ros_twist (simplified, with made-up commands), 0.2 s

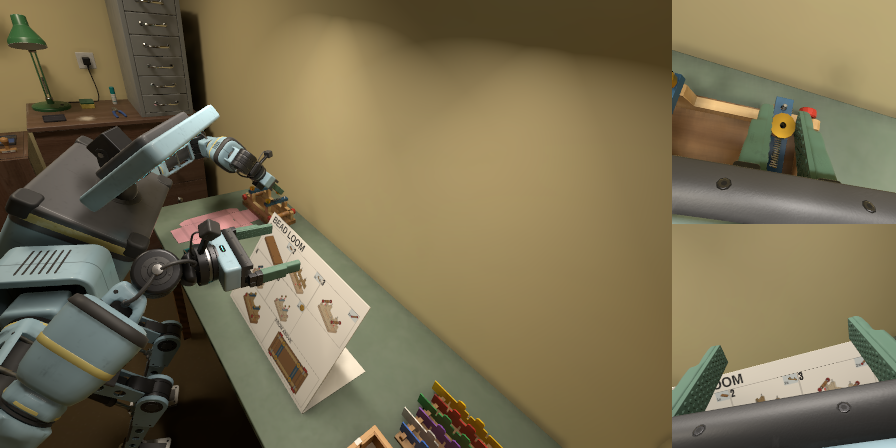R 506 -312 383, 94 35 -7, 35 -94 -3, 110. L 564 367 142, 61 33 -72, 48 -88 0, 21. Base. Camera 459 -808 770, 25 80 -55, 97 -23 11

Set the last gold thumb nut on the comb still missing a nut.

right_twist: {linear: {x: 0.000, y: 0.000, z: 0.000}, angular: {x: 0.00, y: 0.00, z: 0.00}}
right_gripper: {position: 0.110}
left_twist: {linear: {x: 0.000, y: 0.000, z: -0.007}, angular: {x: 0.02, y: -0.01, z: 0.04}}
left_gripper: {position: 0.011}
cmd_vel: {linear: {x: 0.000, y: 0.000}, angular: {z: 0.00}}
